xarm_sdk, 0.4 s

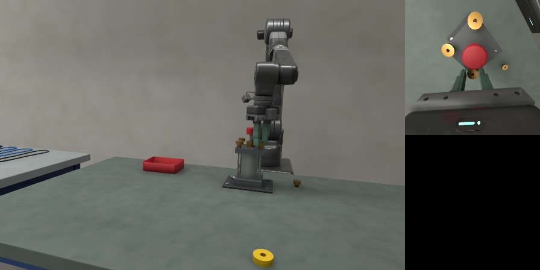R 455 -9 167, 0 0 -100, -80 60 0, 30. Base. Camera 1301 32 300, -95 -28 -14, -28 96 3
arm.set_servo_cartesian([454.7, -8.8, 166.5, -180.0, -0.1, -127.1])
arm.set_gripper_position(235)
base.move(0.0, 0.0, 0.0)

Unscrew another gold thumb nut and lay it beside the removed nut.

arm.set_servo_cartesian([454.2, -9.0, 166.7, -180.1, -0.2, -145.9])
arm.set_gripper_position(3)
base.move(-0.2, -0.1, 0.0)
